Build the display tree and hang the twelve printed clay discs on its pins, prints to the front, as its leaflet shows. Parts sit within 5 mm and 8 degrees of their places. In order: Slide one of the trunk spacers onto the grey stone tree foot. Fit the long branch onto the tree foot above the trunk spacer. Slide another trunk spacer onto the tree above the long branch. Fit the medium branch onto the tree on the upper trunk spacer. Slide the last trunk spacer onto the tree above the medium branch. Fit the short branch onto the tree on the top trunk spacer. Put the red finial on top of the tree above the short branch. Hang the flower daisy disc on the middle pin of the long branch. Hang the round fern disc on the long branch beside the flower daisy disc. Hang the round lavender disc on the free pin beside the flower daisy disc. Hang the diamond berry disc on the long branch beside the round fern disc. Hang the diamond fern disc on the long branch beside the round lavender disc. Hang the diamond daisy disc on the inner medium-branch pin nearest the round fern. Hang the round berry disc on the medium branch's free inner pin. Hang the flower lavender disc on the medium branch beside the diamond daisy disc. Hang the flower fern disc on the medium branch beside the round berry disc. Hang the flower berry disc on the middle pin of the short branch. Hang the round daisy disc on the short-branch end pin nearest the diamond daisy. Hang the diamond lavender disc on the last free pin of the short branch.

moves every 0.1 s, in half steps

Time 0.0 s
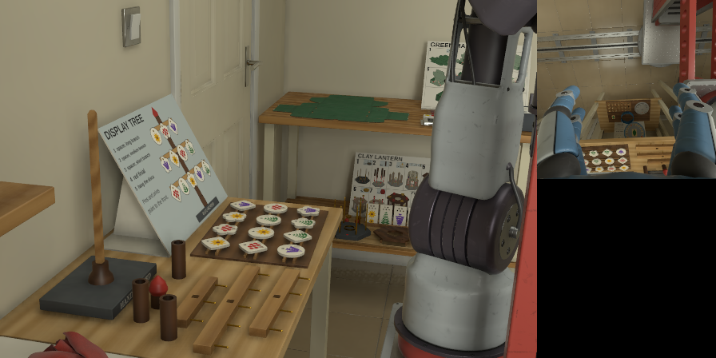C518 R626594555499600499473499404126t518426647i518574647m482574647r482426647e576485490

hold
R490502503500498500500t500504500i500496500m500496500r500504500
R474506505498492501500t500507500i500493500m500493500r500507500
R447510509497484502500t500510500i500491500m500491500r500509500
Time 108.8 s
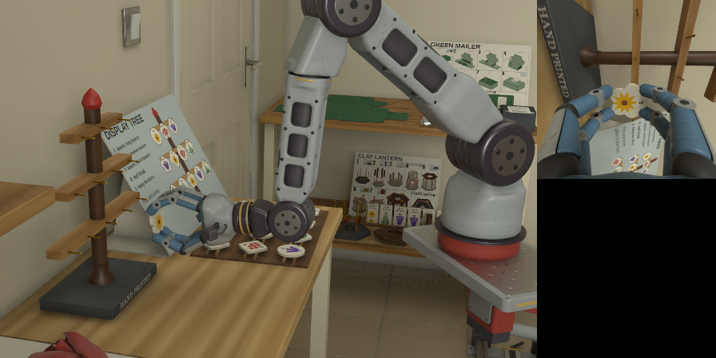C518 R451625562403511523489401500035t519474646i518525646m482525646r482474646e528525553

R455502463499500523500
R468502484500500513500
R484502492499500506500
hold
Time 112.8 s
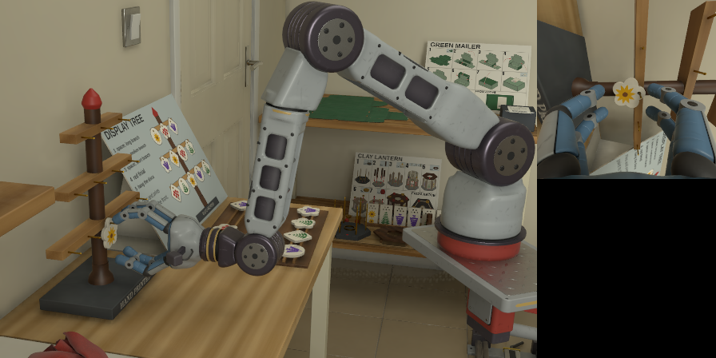C518 R440629553403503523497400499060t519462646i518538647m482538646r482462646e522536548

R574498540500496470500
R567498557498496464500
R559498566496498461500i500501500
R555500571495500459500
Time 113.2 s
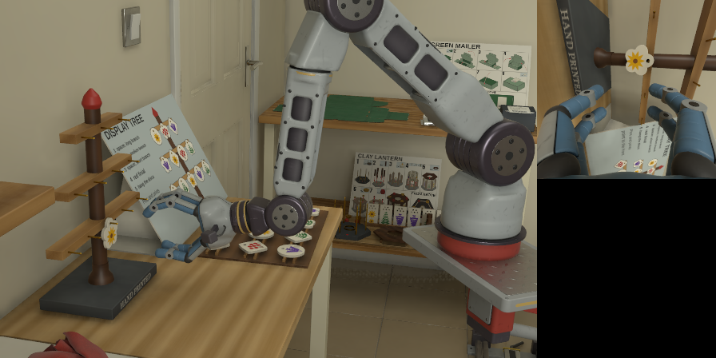C518 R453629565406528521472404501062t519461646i518539647m482540646r482461646e531521556

R554500577492502459500
R555500584492502459500
R555500588492502459500
R555502591489504458500
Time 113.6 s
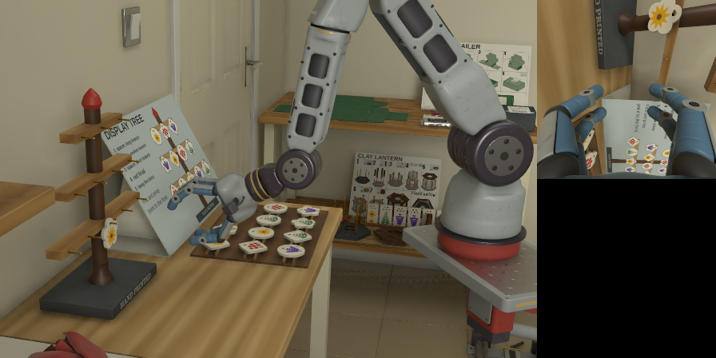C518 R465630581418554519446416506063t519461646i518540647m482540646r482461646e542507571

R556500593489504458500
R556502596490504460500
R557502597490506460500
R557504597489506458500
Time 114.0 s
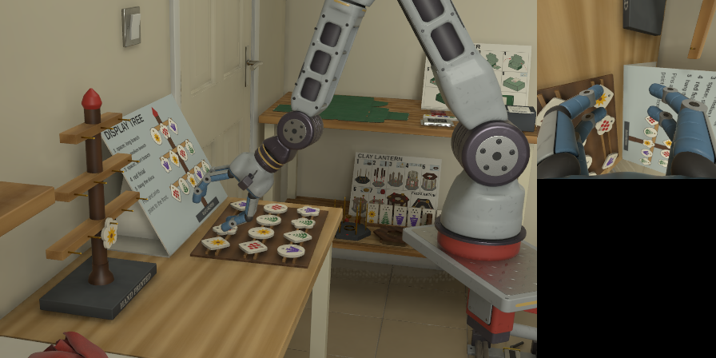C518 R477631600437576517426435515063t519461646i518540647m482540646r482461646e555498585

R557504597489504458500
R556508596490504460500
R555510591490504460500
R553512588490502460500
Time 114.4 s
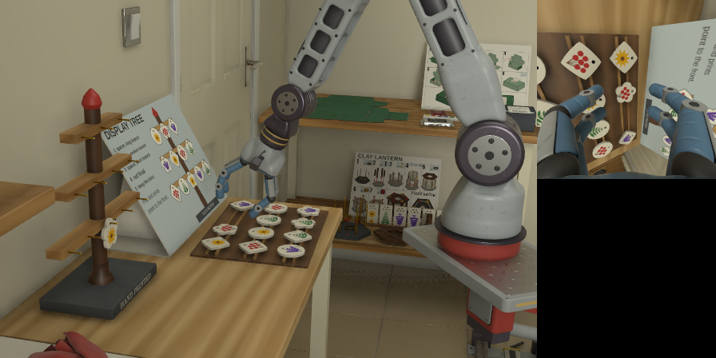C518 R489633618460591512411459520063t519461646i518540647m482540646r482461646e562495595

R550518588489500458500
R547522584489500458500
R544526580490500460500
R543534575493502463500
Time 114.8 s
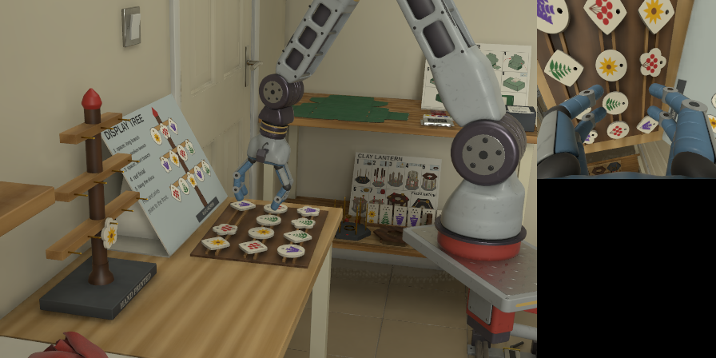C518 R499637635487599504403486522063t519461646i518540647m482540646r482461646e559499605

R535542561493504470500
R521544539495504479500
R510534520496502488500
R503518508
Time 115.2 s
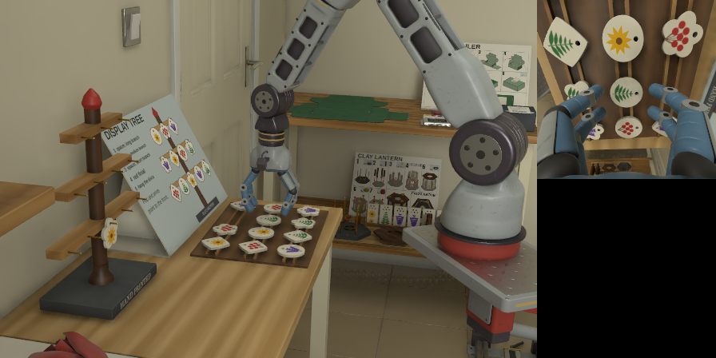C518 R504645642500600500403500524063t519461646i518540647m482540646r482461646e552505614

hold
hold
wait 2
R499514498500502500500t500501500i500498500m500498500r500502500
R499528498t500505500i500493500m500493500r500507500
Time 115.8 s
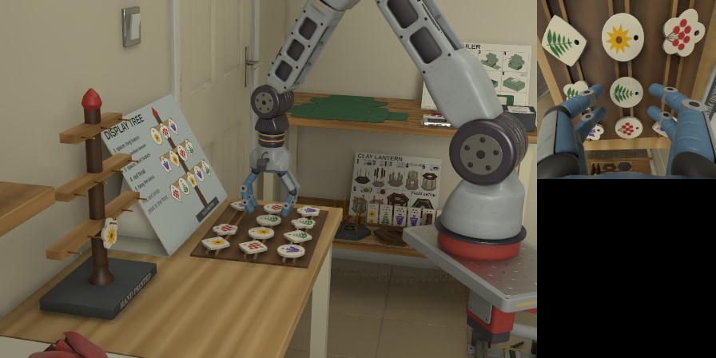C518 R504646642500600500403500525063t519461646i518539647m482540646r482461646e551506614

R499536498497502500500t500501500i500499500m500499500r500501500
R502530499t500503500i500497500m500497500r500503500
R500520500t500505500i500495500m500495500r500505500
R500508500t500508500i500495500m500495500r500505500
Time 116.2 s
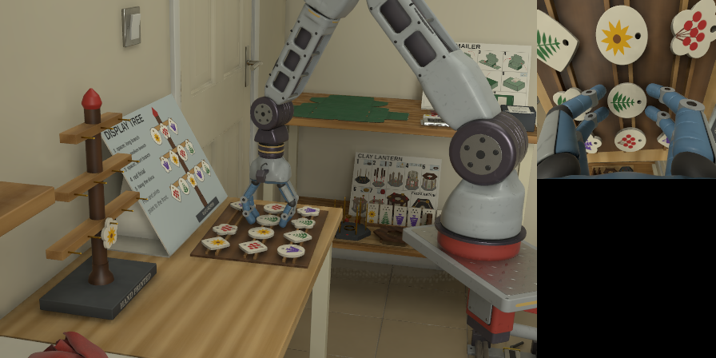C518 R504652642500600499403500526053t519465646i518535647m482535646r482466646e548509617

Rt500505500i500495500m500495500r500505500
Rt500505500i500495500m500495500r500505500
Ri500495500m500495500
Ri500496499m500496499r500504499
Rt500506499i500491498m500491498r500509498
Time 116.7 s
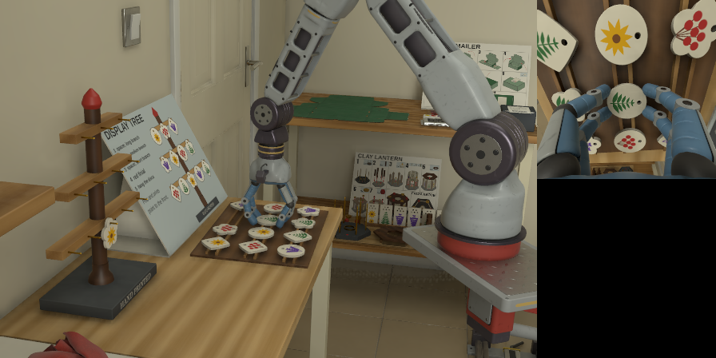C518 R504652642500600499403500525043t519471647i518530647m482531647r482470647e548509617

Rt500509497i500486496m500486496r500514496
Rm500487497r500513497
R500490500501500502500
R499470496502500503500i500488497
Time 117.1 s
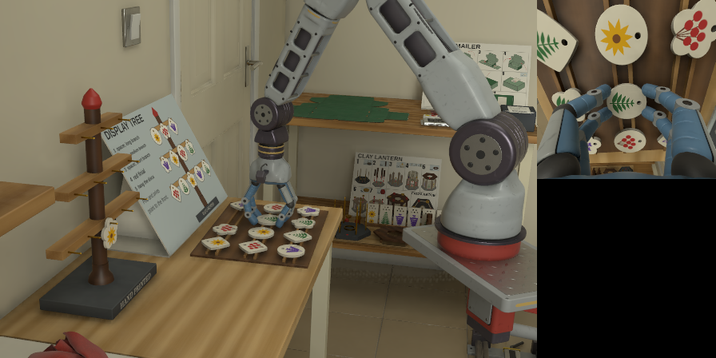C518 R504652642500600499403500526041t519472646i518529646m482530646r482471646e548509616

R490452480504498509500
R478442454507496520500
R467444435509498528500
R463452426511500534500
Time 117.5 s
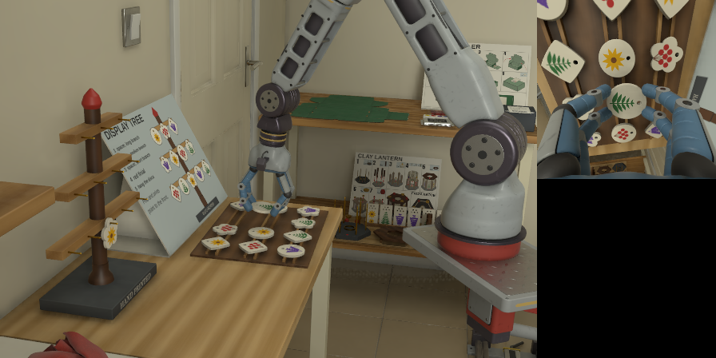C518 R499641634487599504404487524041t519472646i518529646m482530646r482471646e556501608

R460464423510500537500
R459468418511500539500
R456472413510500540500
R452474408510498540500
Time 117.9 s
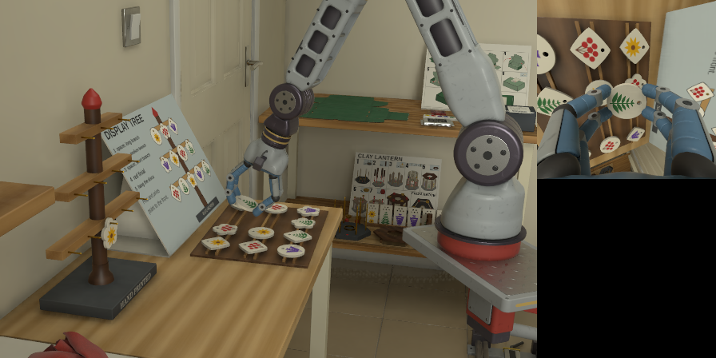C518 R490634618462592512411460522041t519472646i518529646m482530646r482471646e561496596

R449476404510498540500
R447478398513496540500
R446482396513494540500
R447484395510494540500
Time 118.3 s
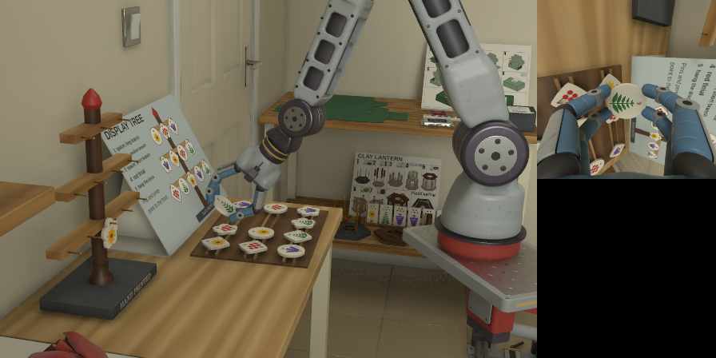C518 R479630599438577518425436515041t519472646i518529646m482530646r482471646e559496585

R447486395510494540500
R447488395510494540500
R444490394511494539500
R446490396510494540500
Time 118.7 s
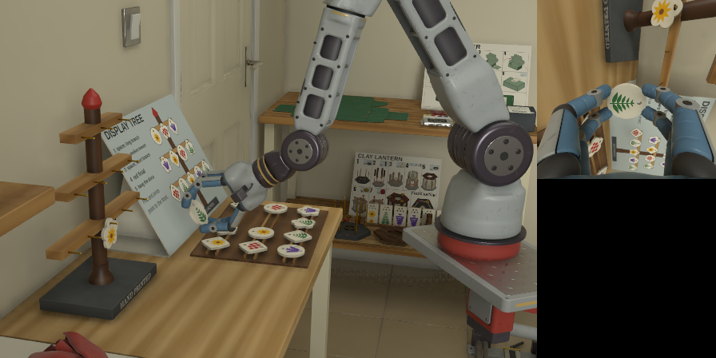C518 R468626578419556520445417507041t519472646i518529646m482530646r482471646e549502571

R448494399511496542500
R450496402510498540500
R448498406508498541500
R447498412507500542500
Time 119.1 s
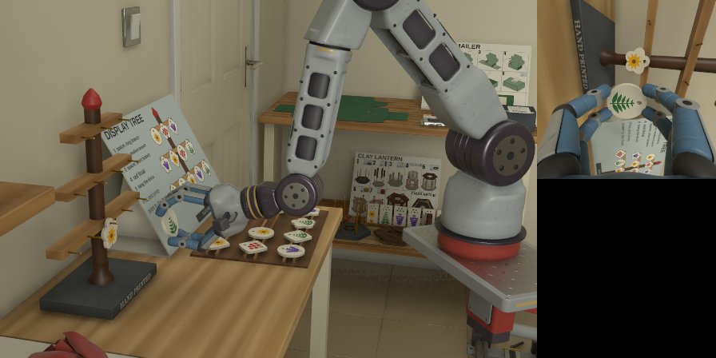C518 R457624558407530521470405500041t519472646i518529646m482530646r482471646e538514554

R444502417505502541500
R440502422503502538500
R442506438500502530500
R449506461498502521500
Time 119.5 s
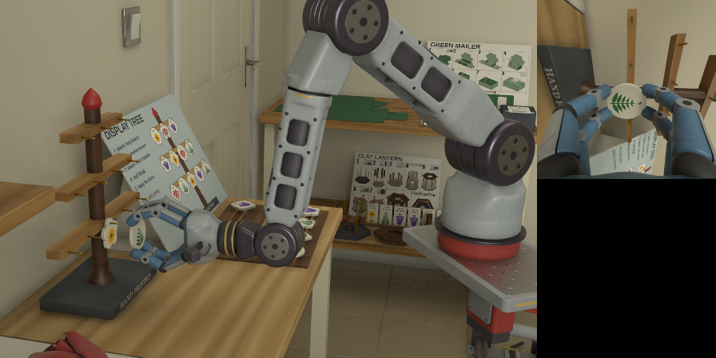C518 R445624543403505523495400498041t519472646i518529646m482530646r482471646e530530541

R463504480497502512500
hold
R496500498
R500500500500498500500
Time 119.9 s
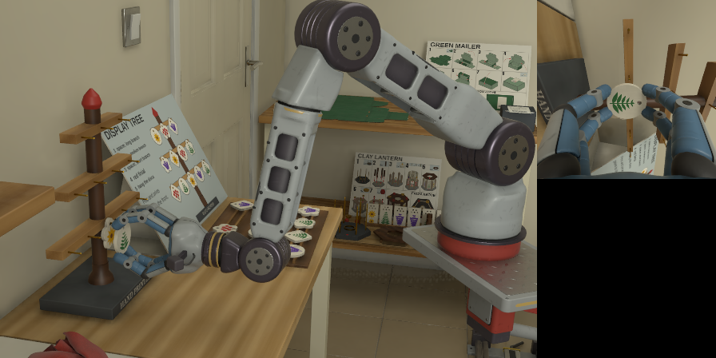C518 R440625540403500524500400500041t519472646i518529646m482530646r482471646e527535539

hold
hold
hold
hold
R493506490
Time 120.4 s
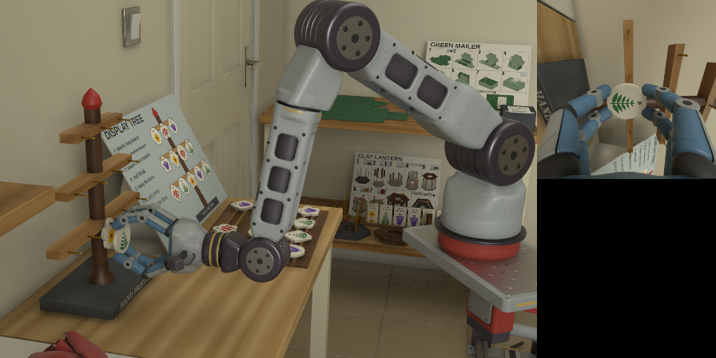C518 R440625540403500524500400500041t519472646i518529646m482530646r482471646e527535539

R483512480
R474516472
R472514476502502499500
R472508486
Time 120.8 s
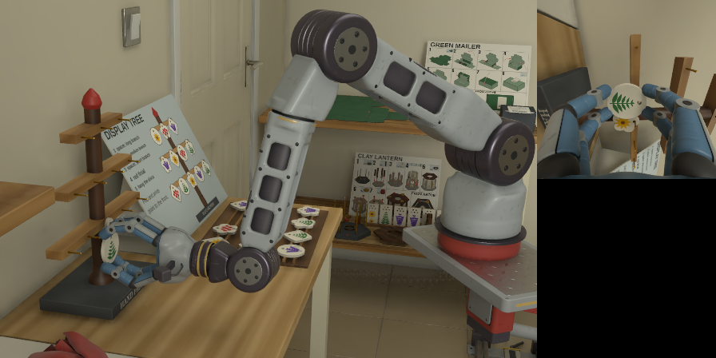C518 R435628535403500525500400499041t519472646i518529646m482530646r482471646e526539537

R476504498
R476500505
R478500507
R479500505
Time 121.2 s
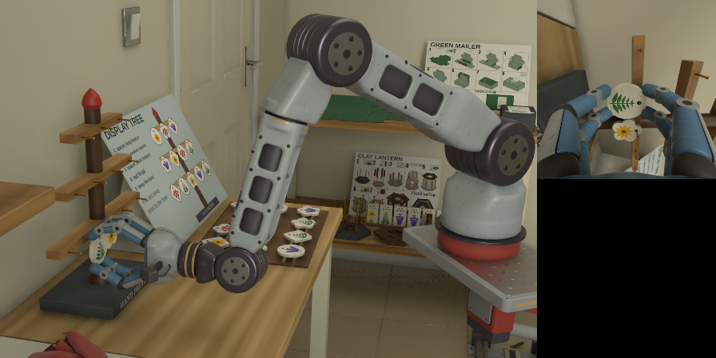C518 R430628536403500525500400499041t519472646i518529646m482530646r482471646e524541538

R481500504
R487500502
hold
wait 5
R500502500t500504499i500494499m500494499r500507499
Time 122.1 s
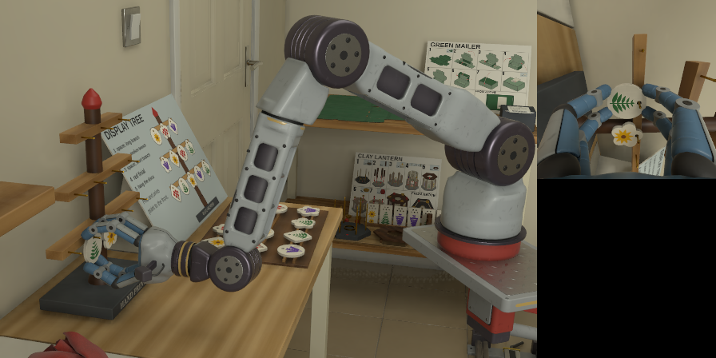C518 R428628536403500525500400499041t519472646i518529646m482530646r482471646e523541539

Rt500501500i500499500m500499500r500501500
Rt500499500i500501500m500501500r500499500
hold
Rt500499500i500501500m500501500r500499500
Rt500499500i500501500m500501500
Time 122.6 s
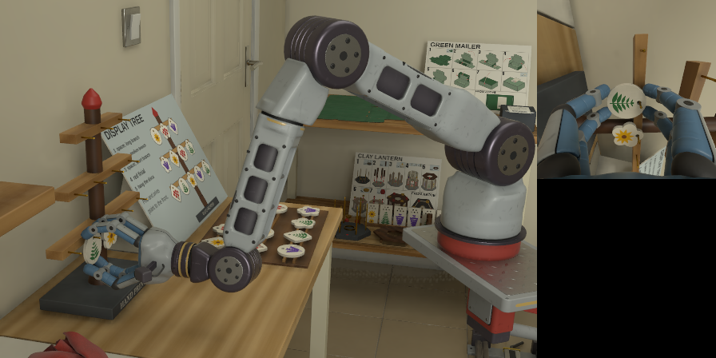C518 R428628536403500525500400499045t519470646i518531646m482532646r482469646e523541539

Rt500495500i500505500m500505500r500495500
Rt499493500i500505500m500505500r500494500
Rt499495500
Rr500498500
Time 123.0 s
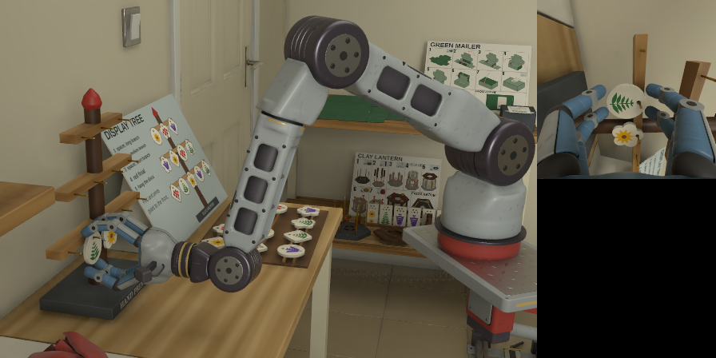C518 R428628536403500525500400499056t519464646i518535646m482536646r482464646e523541539

R510500497
R528500494i500501500
R550500498501498494500t500497500i500504500m500503500r500497500
R569500509502494486500
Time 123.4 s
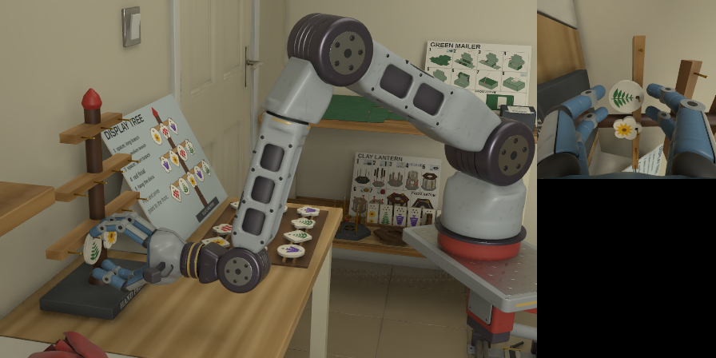C518 R433628536403501524498400499058t518463646i518537646m482537646r482463646e525539538

R575498521499492476500
R572500534496490468500
R565500541494490465500
R561502549491492464500
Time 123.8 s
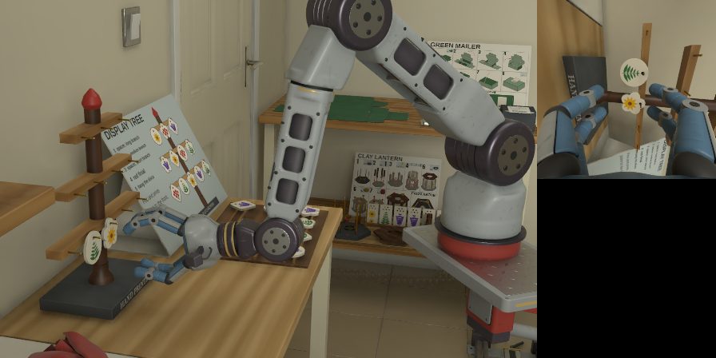C518 R448629542404521517479402500063t518461646i518539646m482539646r482460646e533525544

R561502552490494463500
R562500556487496462500
R564500560487496462500
R565500561487498462500
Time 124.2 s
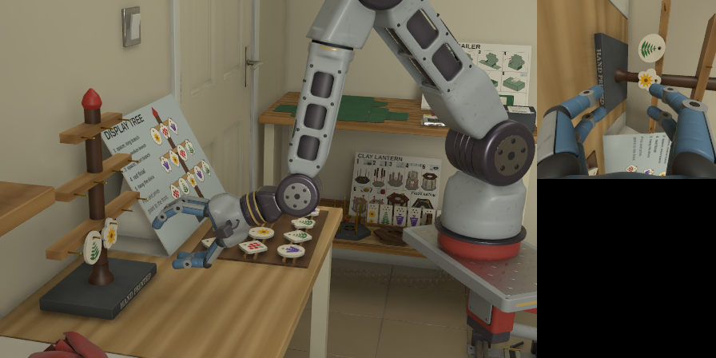C518 R461630552412546511455411507063t518461646i518540646m482539646r482460646e542510556

R566500563487500462500
R566500563485502463500
R569502563487502465500
R571504562488502464500
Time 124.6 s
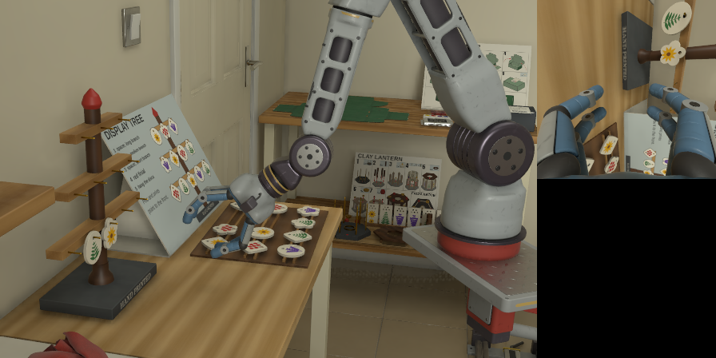C518 R475630565426567506434426515063t518461646i518540646m482539646r482460646e554500569

R571504562490504463500
R568506562491504462500
R568506559491506462500
R567510557493506460500
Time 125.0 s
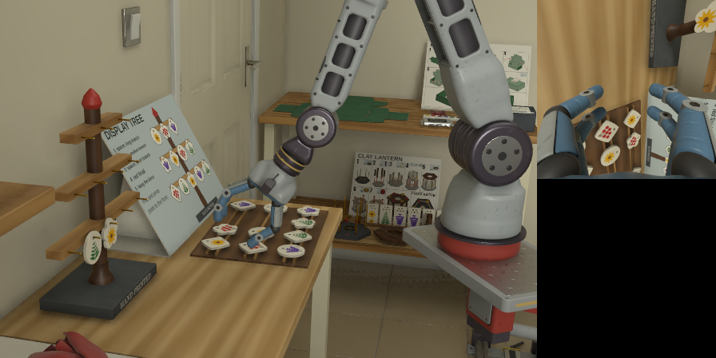C518 R490632577446584502418447521063t518461646i518540646m482539646r482460646e564493579

R565512554494506462500
R559516553496504461500
R555518551496504461500
R552522551499504461500
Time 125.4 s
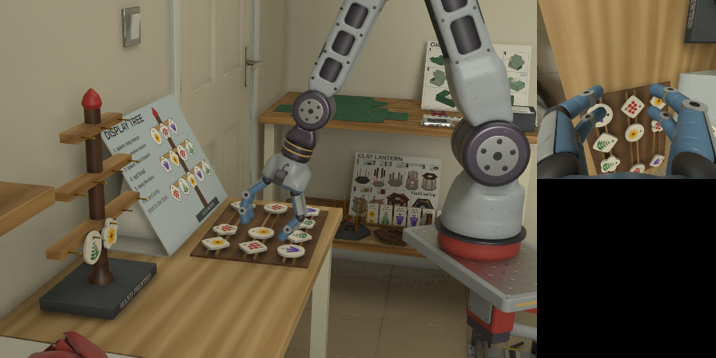C518 R504635587470595500408471526063t518461646i518540646m482539646r482460646e568492584

R550528548501504462500
R548536544501506464500
R536540535499506468500
R524540522499504478500
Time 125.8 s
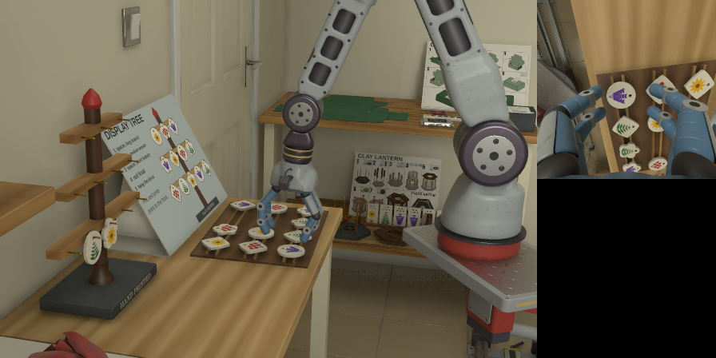C518 R514641596494600500404494529063t518461646i518540646m482539646r482460646e561495589

R510530510500502487500
hold
R500504500
hold
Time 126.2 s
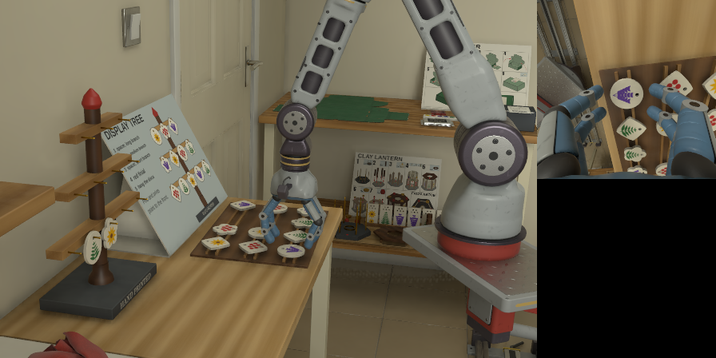C518 R515645597500600500405500530063t518461646i518540646m482539646r482460646e557497590

hold
hold
R501512502t500501500i500498500m500499500r500502500
R500526503499500498500t500503500i500495500m500495500r500505500
R500534503499502498500t500501500i500499500m500499500r500501500
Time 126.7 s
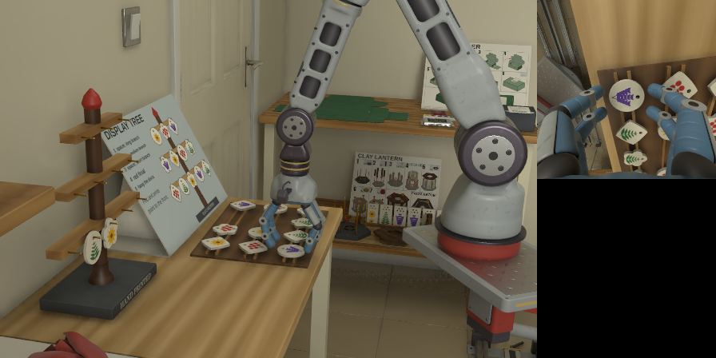C518 R515649597500600500405500530059t518462646i518537646m482537646r482463646e554499591

R500532503t500504500i500497500m500496500r500503500
R501520502t500506500i500494500m500494500r500506500
R500508500t500510500i500491500m500495500r500509500
Rt500504500i500495500m500495500r500505500
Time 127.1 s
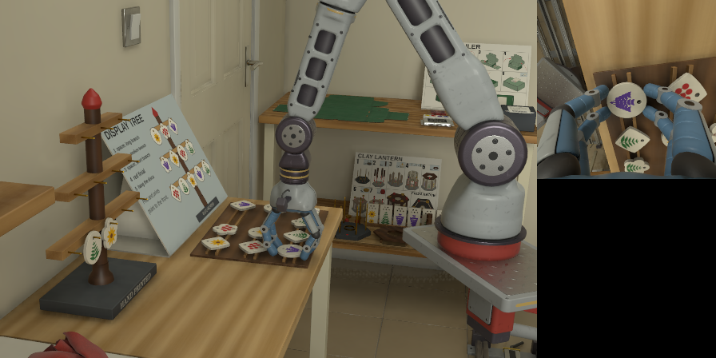C518 R516652598500600500405500531045t518470646i518531647m482532646r482469646e550501592

Rt500504500i500495500m500495500r500505500
Rt500500501i500499500m500500501r500501500
Rt500504499i500494499m500496499r500506499
Rt500508498i500489498m500490498r500511498
Rt500510497i500486496m500486496r500514496
Rm500487497
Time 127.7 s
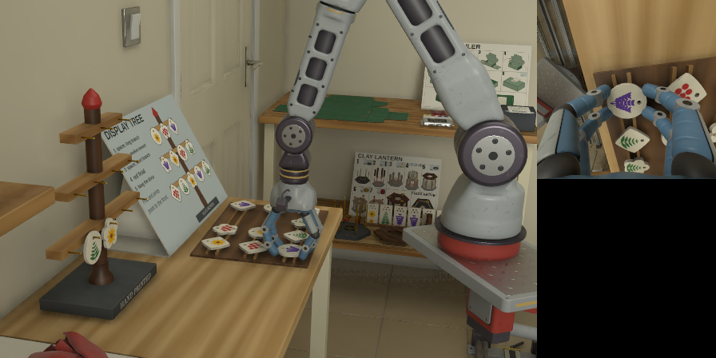C518 R516652598500600500405500531042t518472646i518529646m482530646r482471646e550501592

R500490500r500513497
R499474498501500504500i500487497
R489456496502500513500
R476450491502498523500
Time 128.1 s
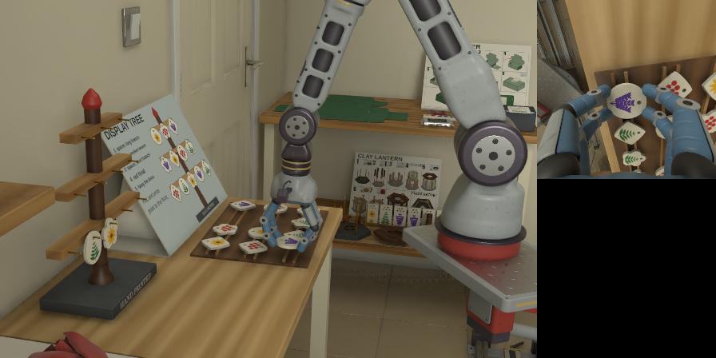C518 R514646597494600501405494531042t519472646i518529646m482530646r482471646e555498591

R464450485502498533500
R457458482503500538500
R454466482504500539500
R450472482507500540500
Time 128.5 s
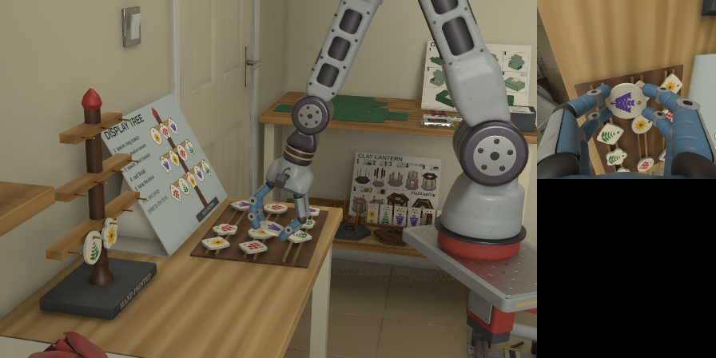C518 R504638594469595503409469529042t519472646i518529646m482530646r482471646e564493587

R447474479505498541500
R446474478507498540500
R444478474507498540500
R441482477507500540500
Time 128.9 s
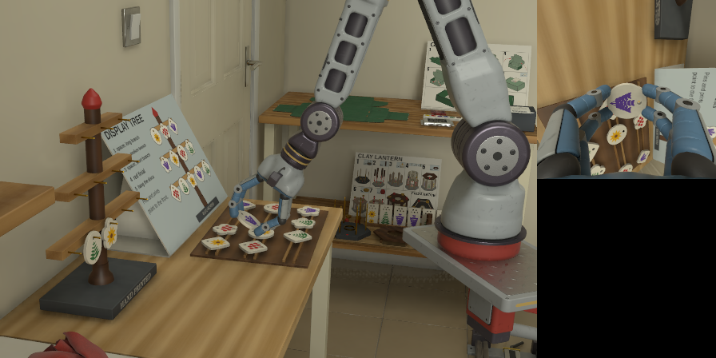C518 R492633590444583507421444527042t519472646i518529646m482530646r482471646e564493584

R439484475509498538500
R439486475509498538500
R441486474511498539500
R441488474511498539500
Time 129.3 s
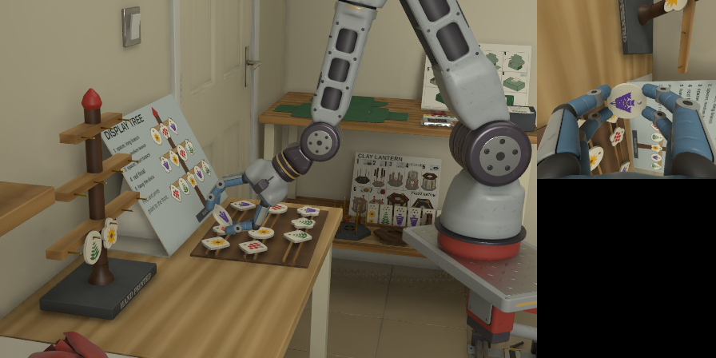C518 R479629585425565512438424521042t519472646i518529646m482530646r482471646e556498580

R443488473513498538500
R444492474513500538500
R447492475514500539500
R446492478514502539500
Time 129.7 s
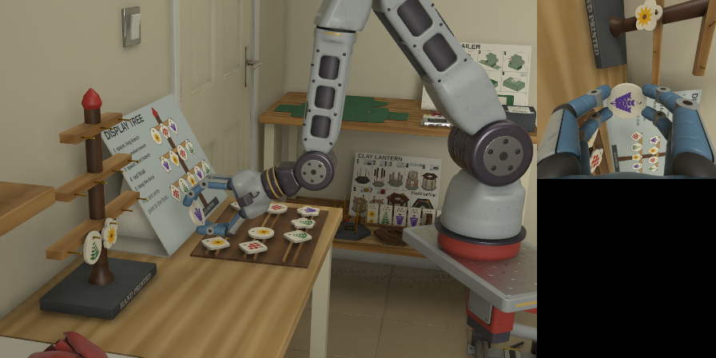C518 R468627580410541517460409513042t519472646i518529646m482530646r482471646e543506573

R449492478516502538500
R450494480515502537500
R450496482515504537500
R448498484513504538500
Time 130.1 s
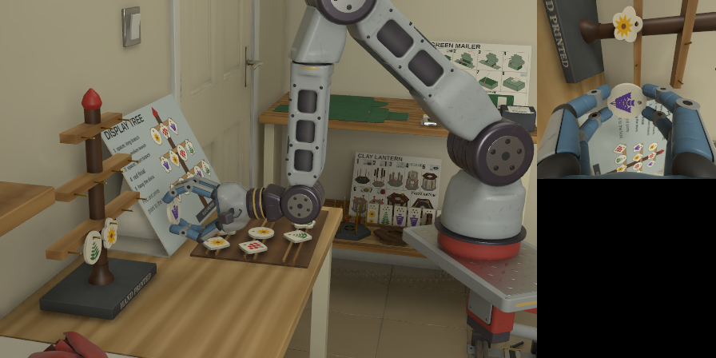C518 R457625576404516522485401504042t519472646i518529646m482530646r482471646e530519566

R451500484511504532500
R456502488506502525500
R467500492503502515500
hold
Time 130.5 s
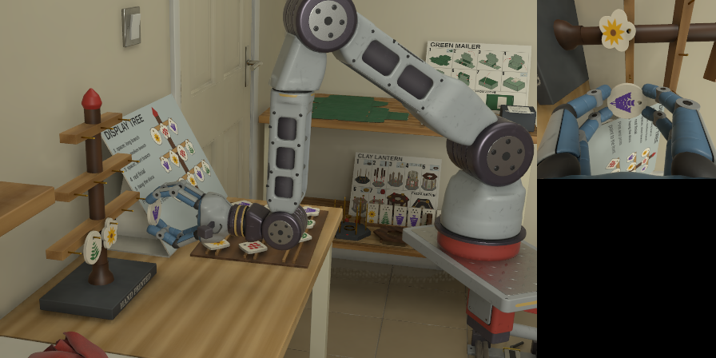C518 R449625574403500524500400499042t519472646i518529646m482530646r482471646e522530562

hold
hold
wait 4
R490506490
R480512480498500501500
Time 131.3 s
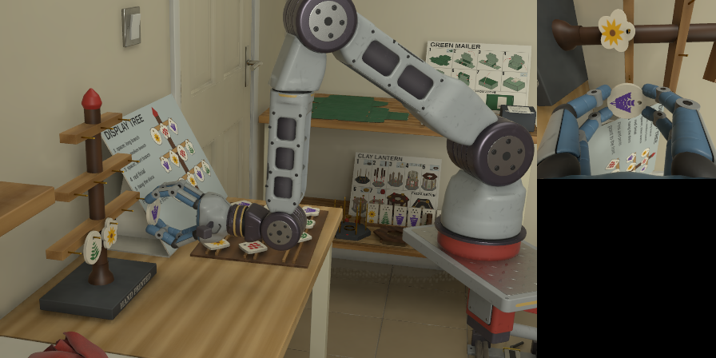C518 R448625574403500524500400499042t519472646i518529646m482530646r482471646e521531562

R474516475
R472514476
R471510484499498498500
R475504496
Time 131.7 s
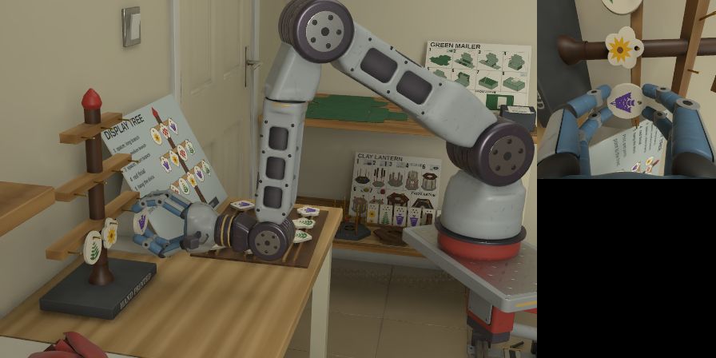C518 R443628569403500523500400500042t519472646i518529646m482530646r482471646e520534559

R476500505
R478500504
R479498505
R482500506
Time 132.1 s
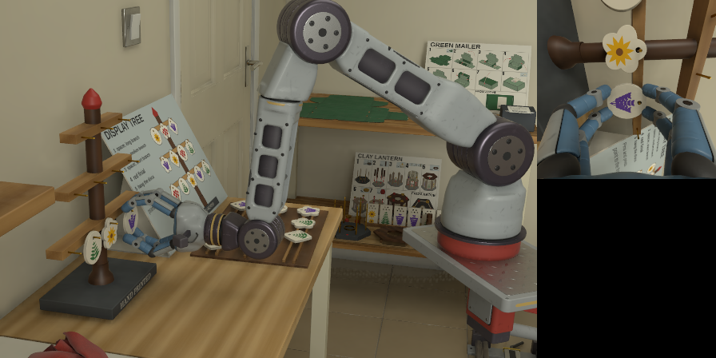C518 R438628570403501523500400501042t519472646i518529646m482530646r482471646e519535561

R488500504
hold
hold
R500502500
hold
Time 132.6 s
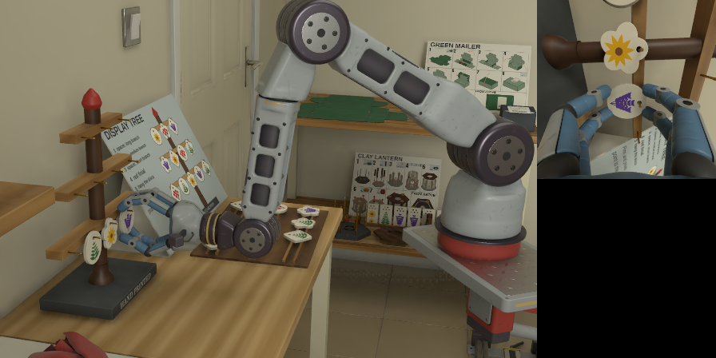C518 R436628570403501523500400501042t519472646i518529646m482530646r482471646e519535561

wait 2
Rt500506499i501490498m501491498r501510498
Rt500502500i500497500m500497500r500503500
Rt500499500i500501500m500501500r500499500
hold
Rt500499500i500501500m500501500
Rm500501500r500499500
Rt500497500i500503500m500503500r500497500
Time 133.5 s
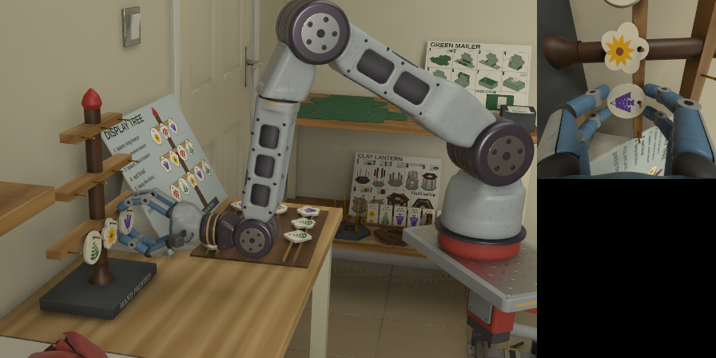C518 R436628570403501523499400501046t519469646i518531647m482532646r482469646e519535561

Rt500494500i500506500m500505500r500494500
Rt500494500i500505500r500494500
Rr500497500
R504500499t499500500i500500501m500500501
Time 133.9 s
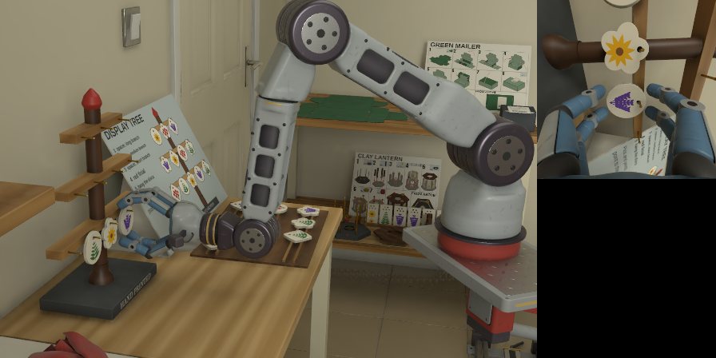C518 R436628570403501523500400501057t519463646i518536646m482536646r482464646e519535561

R519500496t500501500i500499500m500499500r500501500
R538500491500500497500i500499500m500499500
R555502497498498487500
R562504506494496475500
